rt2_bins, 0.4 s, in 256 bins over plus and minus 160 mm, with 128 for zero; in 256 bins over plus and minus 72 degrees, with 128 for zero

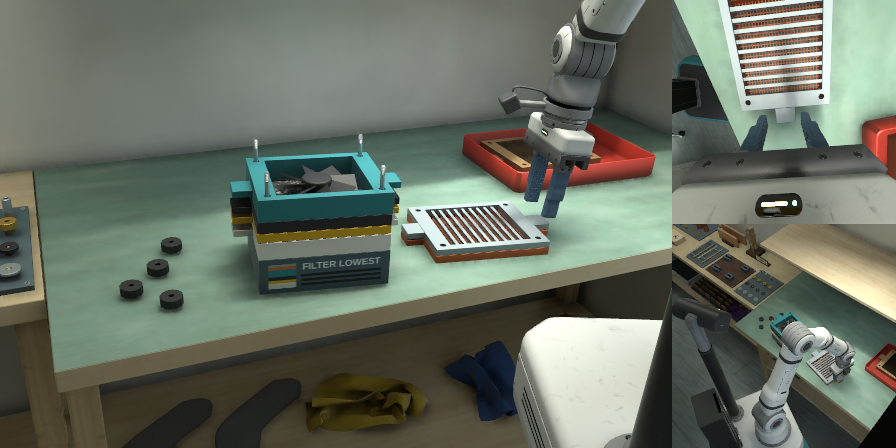R 461 120 852, -3 11 -99, 98 22 -1, 48. Camera -539 426 1302, 90 0 -45, 1 -100 3

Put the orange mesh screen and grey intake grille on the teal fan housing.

0 129 127 124 128 128 128 145
